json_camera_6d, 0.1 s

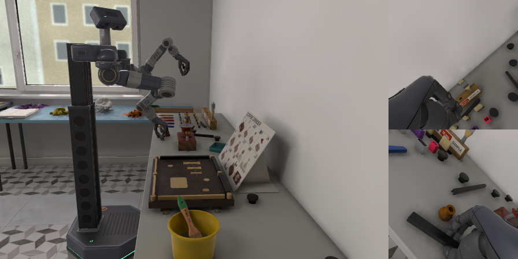R -215 40 1892, -3 96 27, 94 -7 34, 14, tips 15 30 125, 24 59 125, 6 60 125, -10 40 66, -22 39 59. L -73 -387 2044, -2 96 26, -100 -2 0, 0, tips 14 -41 124, 23 -48 125, 6 -50 125, -10 -41 63, -21 -40 57. Base. Camera 555, 2 -96 -26
{"right": {"position": [-0.215, 0.040, 1.892], "rotation": [-0.345, -0.263, 0.901, 0.938, -0.069, 0.339], "gripper": 0.014, "thumb": [0.015, 0.030, 0.125], "index": [0.024, 0.059, 0.125], "middle": [0.006, 0.060, 0.125], "ring": [-0.010, 0.040, 0.066], "little": [-0.022, 0.039, 0.059]}, "left": {"position": [-0.073, -0.387, 2.044], "rotation": [-0.006, 0.262, -0.965, -1.000, -0.024, 0.000], "gripper": 0.000, "thumb": [0.014, -0.041, 0.124], "index": [0.023, -0.048, 0.125], "middle": [0.006, -0.050, 0.125], "ring": [-0.010, -0.041, 0.063], "little": [-0.021, -0.040, 0.057]}, "base": [0.000, 0.000, 0.000]}

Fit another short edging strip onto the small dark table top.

{"right": {"position": [-0.215, 0.040, 1.892], "rotation": [-0.345, -0.263, 0.901, 0.938, -0.069, 0.339], "gripper": 0.000, "thumb": [0.016, 0.045, 0.121], "index": [0.023, 0.056, 0.124], "middle": [0.006, 0.053, 0.123], "ring": [-0.010, 0.040, 0.064], "little": [-0.021, 0.039, 0.057]}, "left": {"position": [-0.073, -0.387, 2.044], "rotation": [-0.006, 0.263, -0.965, -1.000, -0.024, 0.000], "gripper": 0.000, "thumb": [0.015, -0.044, 0.123], "index": [0.024, -0.050, 0.125], "middle": [0.006, -0.048, 0.124], "ring": [-0.010, -0.041, 0.063], "little": [-0.021, -0.040, 0.056]}, "base": [0.000, 0.000, 0.000]}
